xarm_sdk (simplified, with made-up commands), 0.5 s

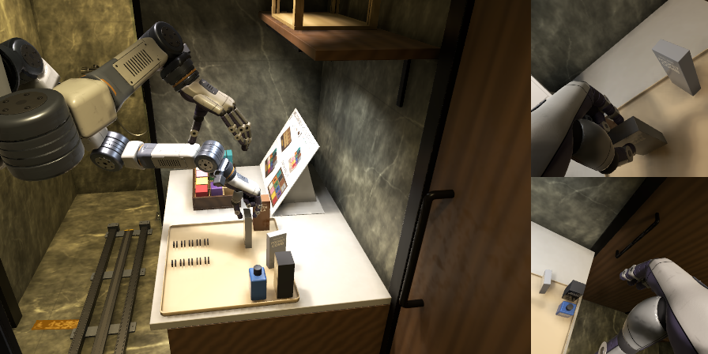R 587 91 447, 0 0 -100, 100 0 0, 96, tips 15 -12 123, 21 106 124, 4 106 125, -13 107 122, -28 104 102. L 622 312 114, 0 0 -100, -97 -25 0, 16, tips 15 -25 124, 15 -69 126, 7 -44 74, -10 -40 66, -22 -39 60. Base. Camera 743 -685 772, -6 88 -47, 100 8 1
right.set_servo_cartesian([587.2, 90.5, 446.5, 180.0, 0.0, 90.0])
right.set_gripper_position(850)
right.move_thumb(14.9, -12.0, 123.1)
right.move_index(21.1, 105.6, 124.2)
right.move_middle(3.9, 106.3, 125.3)
right.move_ring(-12.5, 106.7, 121.6)
right.move_little(-28.1, 104.4, 102.2)
left.set_servo_cartesian([622.2, 312.1, 113.9, 179.9, 0.0, -75.6])
left.set_gripper_position(144)
left.move_thumb(15.2, -24.8, 124.1)
left.move_index(15.0, -68.6, 125.5)
left.move_middle(6.5, -43.5, 74.4)
left.move_ring(-9.8, -40.0, 66.0)
left.move_little(-21.6, -38.9, 59.9)
base.move(0.0, 0.0, 0.0)

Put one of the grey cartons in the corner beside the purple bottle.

right.set_servo_cartesian([587.1, 90.7, 446.6, 180.0, 0.0, 90.0])
left.set_servo_cartesian([622.3, 311.9, 112.7, 180.1, 0.0, -75.6])
left.set_gripper_position(86)
left.move_thumb(15.3, -28.8, 124.1)
left.move_index(15.1, -63.6, 125.4)
left.move_middle(6.4, -43.7, 74.2)
left.move_little(-21.4, -38.9, 60.1)
